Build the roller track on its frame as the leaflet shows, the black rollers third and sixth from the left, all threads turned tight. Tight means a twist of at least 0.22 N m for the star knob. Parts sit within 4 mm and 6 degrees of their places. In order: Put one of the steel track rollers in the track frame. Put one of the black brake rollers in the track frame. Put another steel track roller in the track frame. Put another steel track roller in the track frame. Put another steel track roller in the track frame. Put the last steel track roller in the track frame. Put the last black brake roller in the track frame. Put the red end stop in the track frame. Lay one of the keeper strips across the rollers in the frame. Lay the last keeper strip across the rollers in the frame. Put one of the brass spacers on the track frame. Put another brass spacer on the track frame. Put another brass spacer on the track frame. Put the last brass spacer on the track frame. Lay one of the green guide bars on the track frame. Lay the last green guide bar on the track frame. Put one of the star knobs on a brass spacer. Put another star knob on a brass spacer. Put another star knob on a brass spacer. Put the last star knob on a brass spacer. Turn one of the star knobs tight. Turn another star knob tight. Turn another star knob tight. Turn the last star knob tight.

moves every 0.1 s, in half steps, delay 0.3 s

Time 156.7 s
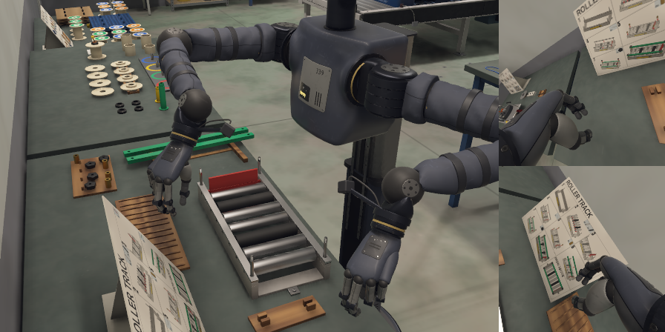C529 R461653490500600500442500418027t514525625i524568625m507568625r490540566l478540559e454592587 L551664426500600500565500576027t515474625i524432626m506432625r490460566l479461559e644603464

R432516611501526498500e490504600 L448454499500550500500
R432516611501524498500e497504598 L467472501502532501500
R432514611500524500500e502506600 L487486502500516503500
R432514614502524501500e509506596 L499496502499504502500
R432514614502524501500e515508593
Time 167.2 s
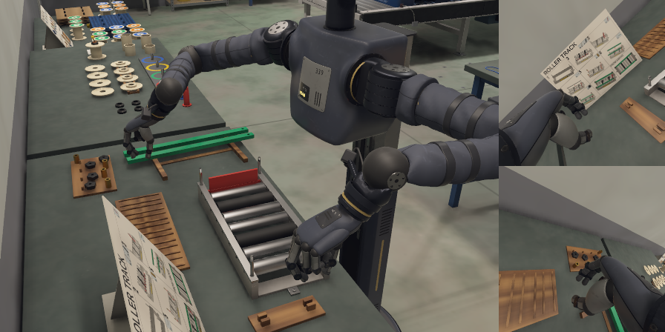C529 R422668581501600500407501536027t515526625i524568625m506568626r490540566l479539560e458622652 L531647426500600500598500521027t515474625i524432626m506432625r490460566l479461559e631602452

R403530572502546501500
R423562558502536501500
R447588539500524503500
R473584519500514503500
R492562506
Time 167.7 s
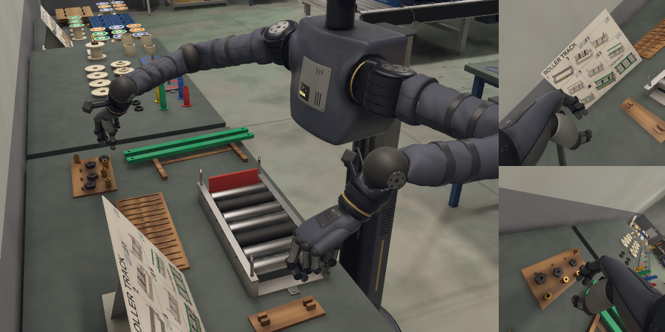C529 R392673604501600500436501577027t515526625i524568625m506568626r490540566l479539560e457622648 L531647426500600500598500521027t515474625i524432626m506432625r490460566l479461559e631602452

R501534498
R501512498
hold
hold
hold
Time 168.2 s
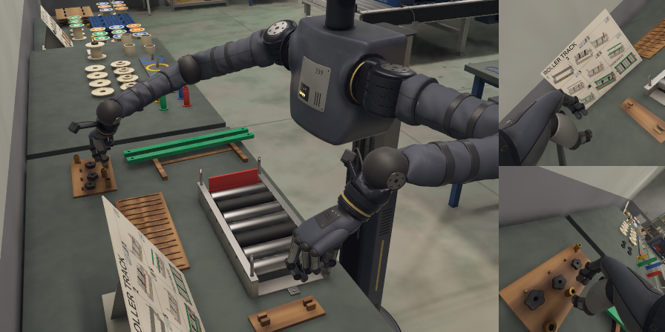C529 R386689608500600500443500582027t515526625i524568625m506568626r490540566l479539560e457628645 L531647426500600500598500521027t515474625i524432626m506432625r490460566l479461559e631602452

hold
R501514498
R501530498
R498536499
R500532500
R500520500e498500496
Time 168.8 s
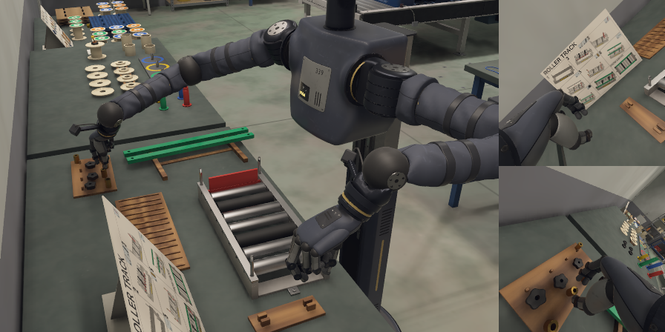C529 R386691608500600500443500582027t515526625i524568625m506568626r490540566l479539560e457629644 L531647426500600500598500521027t515474625i524432626m506432625r490460566l479461559e631602452

hold
hold
hold
Rt500506500i500495500m500495500
Rm500494500
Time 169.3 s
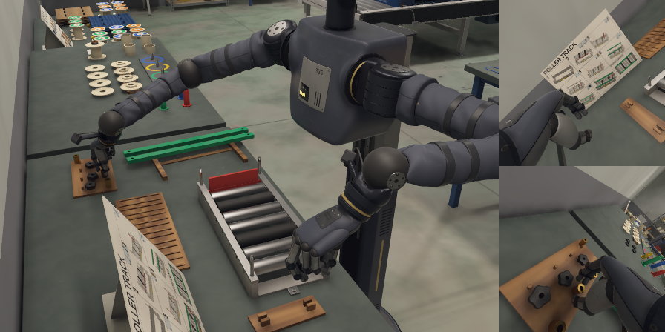C529 R386697608500600500443500582027t515526625i524568625m506568626r490540566l479539560e457630642 L531647426500600500598500521027t515474625i524432626m506432625r490460566l479461559e631602452

Rt500506500i500494500m500494500
Rt500506500i500494500m500494500
Rt500506500i500494500m500494500
Rt500501499i500494499m500499499
Rt500504499i499498500m500497499
Rt501509498i499498499m500495498l500500499
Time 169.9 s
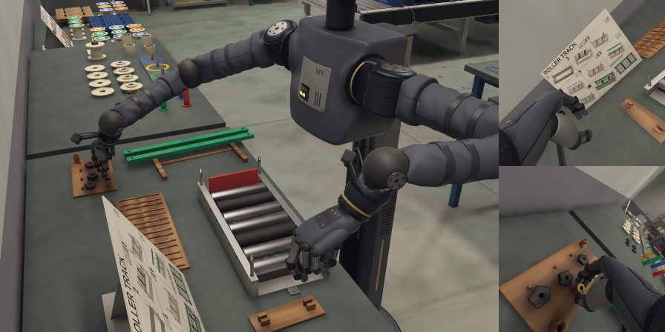C529 R386697608500600500443500582014t515532625i524561626m506562626r490540566l479539560e457630643 L531647426500600500598500521027t515474625i524432626m506432625r490460566l479461559e631602452

Rt501512497i499497499m500494498r500500497l500500497
Rt501510497m500495498
R500496500r500500497
R500474500t501508498r500500497l500500498
R500444500l500500498
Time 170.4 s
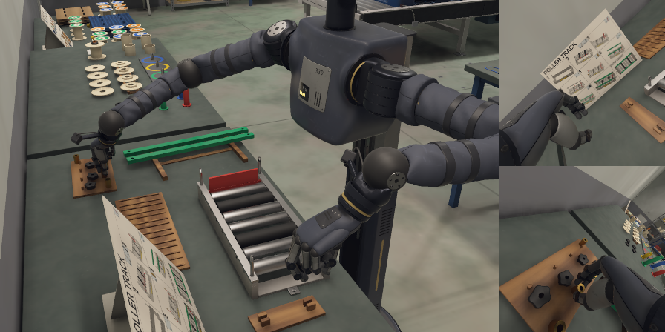C529 R386697608500600500443500582011t515534625i524559626m506560626r490540565l479540558e457630643 L531647426500600500598500521027t515474625i524432626m506432625r490460566l479461559e631602452

R503410500500498500500
R511386494500496500500r499501498l500501498
R533386478501486498500
R557402457500474497500t500510497l500501498e500462527
R580438439500462500500m500494498r500501498
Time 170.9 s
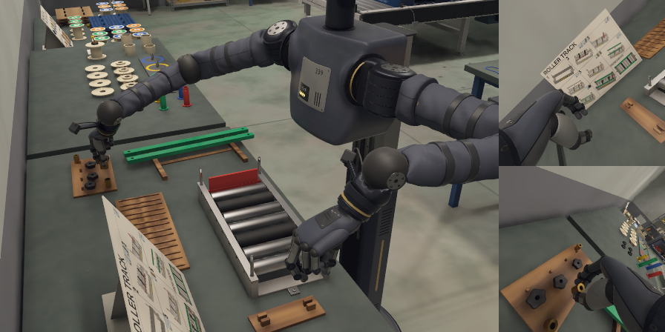C529 R387682607499600500442500581011t515534625i524559626m506560626r491540561l479540555e456624647 L531647426500600500598500521027t515474625i524432626m506432625r490460566l479461559e631602452

R599472427500454500500t500511496i499495498m500494497l500501498
R607494421500450497500r500501498
R608500419500448497500t500510497
R609502418501448498500i499496499r500501499e497506492
R609502418500448497500e493506481
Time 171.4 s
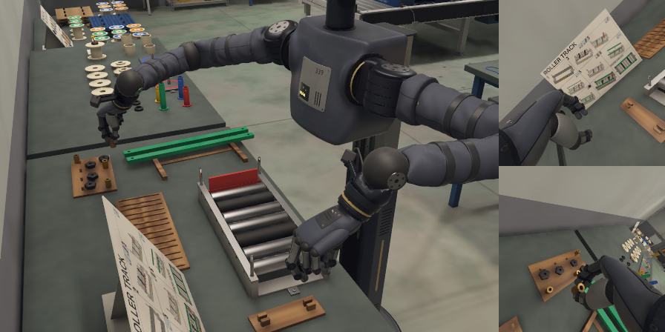C529 R403664595499600500422499563010t515534625i524559626m506560626r490541558l478541552e458619652 L531647426500600500598500521027t515474625i524432626m506432625r490460566l479461559e631602452

R609502418500448497500e489508470
R609502418498448499500
R608502416498450499500
R608502419500450497500
R608500419501450498500e484516430
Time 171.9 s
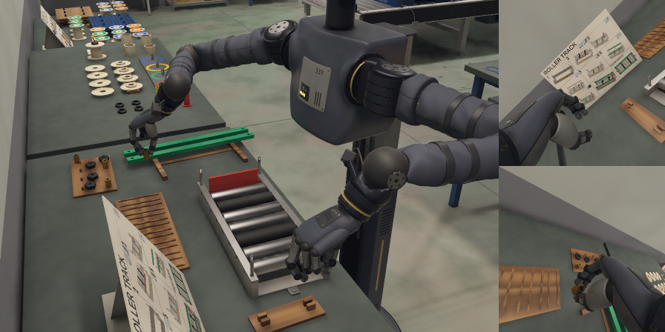C529 R436664571499600500401499515010t515534625i524558626m506560626r490542557l478542552e456622647 L531647426500600500598500521027t515474625i524432626m506432625r490460566l479461559e631602452

R608500419500448500500e486512422
R607500421498448499500e493516417
R607500421498450499500e497516410
R607500421498450499500e501512405
R607500421500450500500e506508399
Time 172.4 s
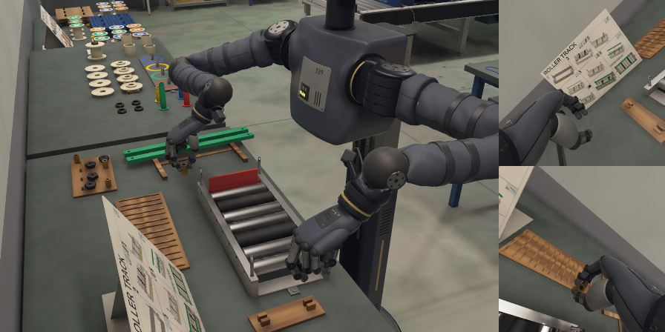C529 R462664551499600500404499472010t515534625i524558626m506560626r490542557l478542552e453626631 L531647426500600500598500521027t515474625i524432626m506432625r490460566l479461559e631602452

R607500421500450500500e513508400
R605498419498450499500e520504401
R607498421500450497500e526500403
R607500421500450497500e532498406
R607500421498448499500e537496410
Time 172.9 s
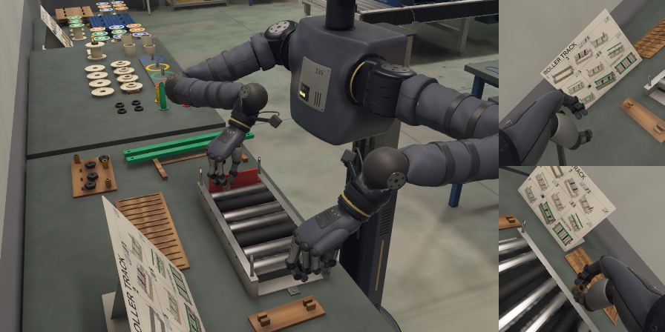C529 R491664530499600500427500431010t515534625i524558626m506560626r490542557l478542552e454630604 L531647426500600500598500521027t515474625i524432626m506432625r490460566l479461559e631602452

R607500421498448499500e542494412
R607498421498450499500e547492416
R604498421498452499500
R597500426498454499500
R586502435498458499500
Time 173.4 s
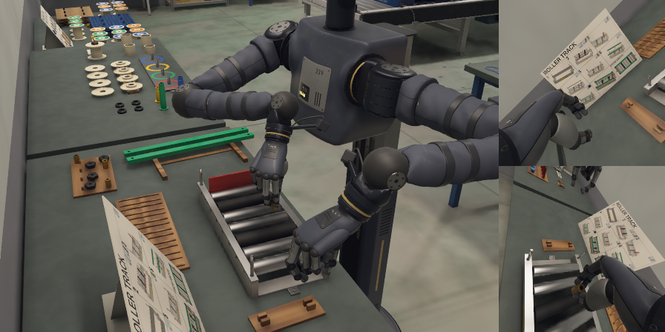C529 R521664508500600501467501405010t515534625i524558626m506560626r490542557l478542552e464629578 L531647426500600500598500521027t515474625i524432626m506432625r490460566l479461559e631602452

R558510455498472499500
R531516477498484499500
R511512491
hold
hold
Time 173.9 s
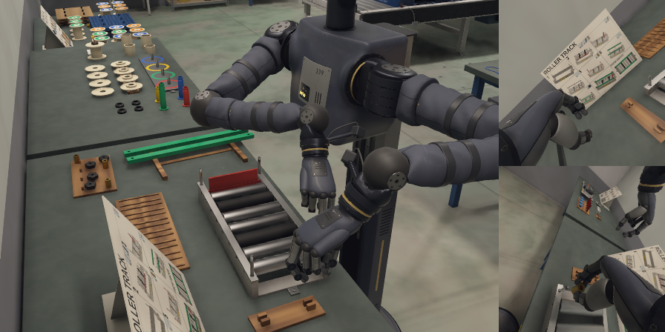C529 R545665490499600501506501400010t515534625i524558626m506560626r490542557l478542552e477627560 L531647425500600500598500521027t515474625i524432626m506432625r490460566l479461559e631602452

Rt502511497r500501499l500500499
R500502500498500499500
R499512502497500497500
R499522502497500497500e501528514
R499524502497500497500t500509497m500495498e505536515
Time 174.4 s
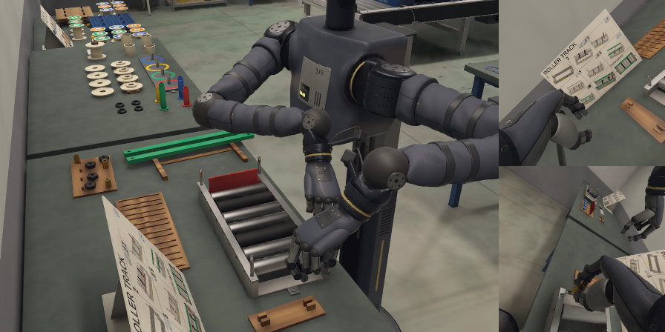C529 R547667489500600500509500400010t515534625i524558626m506560626r490543557l478542551e478628560 L531647426500600500598500521027t515474625i524432626m506432625r490460566l479461559e631602452

R499520502t500508498i499496499m500496499r500499501l501500501e506530511
Re503516505
R500502500r500499502l501499502
hold
hold
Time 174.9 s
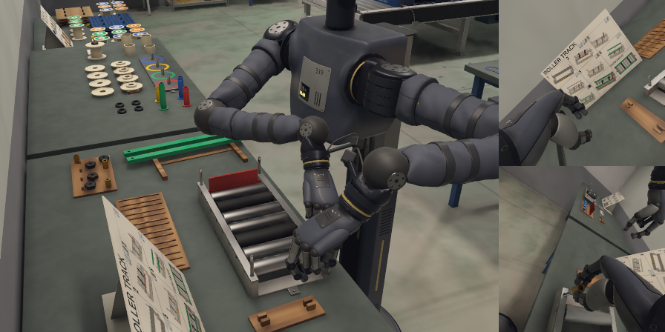C529 R547672489502600498509498400010t515534625i524559626m506560626r490543556l478542551e479634563 L531647426500600500598500521027t515474625i524432626m506432625r490460566l479461559e631602452

R500514503e509522508
R500528503e518544516
R499542502e521554521
R499550502e524556524
R500546500e521546521
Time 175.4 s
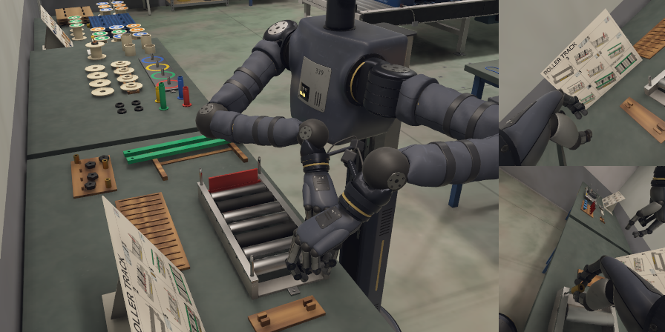C529 R547674489502600498509498400011t515534625i524559626m506560626r490542558l479541553e480637564 L531647425500600500598500521027t515474625i524432626m506432625r490460566l479461559e631602452

R500532500e517532514
R500516500e509516508
hold
hold
hold
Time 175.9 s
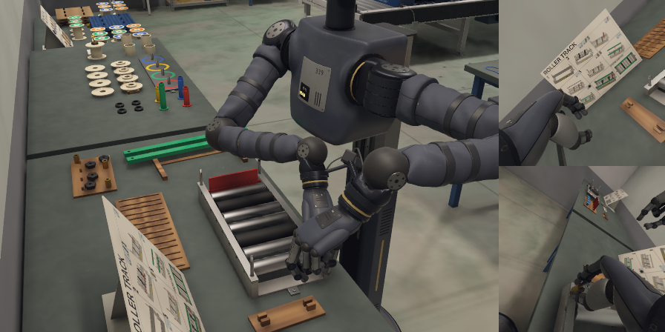C529 R546685489502600498509498400011t515534625i524559626m506560626r490542558l479541553e485649569 L531647426500600500598500521027t515474625i524432626m506432625r490460566l479461559e631602452

Rt500504499i500498499m500497499
Rt500501500i500500501m500499500
Rt500499500i500502500m500502500
Rt500497500i500503500m500503500
Rt500496499i500504499m500504499
Rt500493499i500507499m500507499r500500502l500500502
Rt500495500m500505500r500498503l500499504
Rt500497500m500502500r500497504
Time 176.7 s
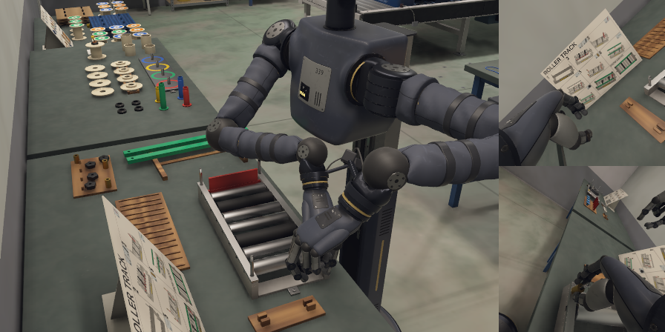C529 R547685489502600498509498400014t515532625i524560626m506562627r490542558l479541553e485650570 L531647426500600500598500521027t515474625i524432626m506432625r490460566l479461559e631602452

Ri500501500r500498504l500500503
Rt500501500r500500502l500500502
Rr500500502
Rr500500502l500500501
Rl500500501
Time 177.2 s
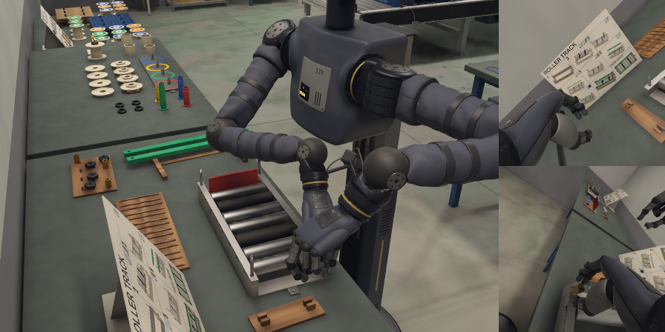C529 R547685489502600498509498400026t515526624i524567625m506568626r490539562l478540557e485650570 L531647426500600500598500521027t515474625i524432626m506432625r490460566l479461559e631602452

hold
Rr500501501l501499501
R499486502t500499500i500501501m500501500l501499501
R499460502
R496436505500502500500
R489426509
R466438524502508501500e460458500
